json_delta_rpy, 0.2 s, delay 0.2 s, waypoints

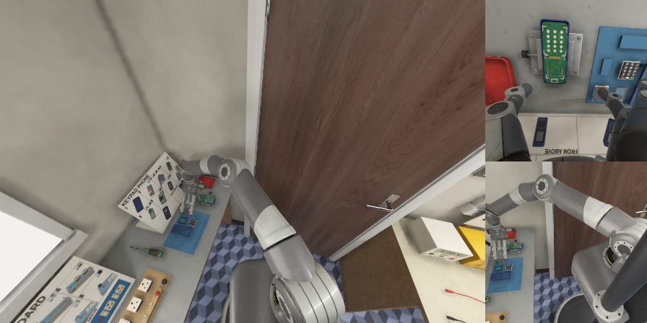R 621 433 72, -2 0 -100, -95 30 2, 125, tips 0 -77 176, 30 124 157, 0 72 178, -30 124 157. Base. Camera 21 153 999, 70 -3 -71, -5 -100 0

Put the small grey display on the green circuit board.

{"arm": {"position": {"x": -20.0, "y": 14.7, "z": -1.7}, "rotation": {"roll": 0.0, "pitch": 0.5, "yaw": 0.6}, "grip": 0.65, "thumb": {"thumb_x": 0.0, "thumb_y": 10.6, "thumb_z": -0.5}, "index": {"index_x": 0.0, "index_y": 0.1, "index_z": -0.1}, "middle": {"middle_x": 0.0, "middle_y": -19.5, "middle_z": 0.3}}, "base": {"forward": 0.1, "left": 0.0, "turn_left": 0.0}}
